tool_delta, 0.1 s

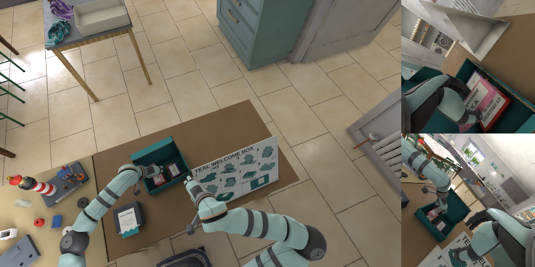R -55 746 147, -7 99 12, -50 -14 86, 52, tips 13 7 104, 17 72 105, 3 72 105. L -264 994 284, -15 98 13, -88 -7 -47, 36, tips 13 -14 104, 18 -62 105, 3 -63 106. Base. Camera 1878, -3 89 45, 100 4 0

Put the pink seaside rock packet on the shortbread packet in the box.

R500500500t500500500i500500500m500500500 L493499524500500500485t500494499i500504499m500502499 B500500500
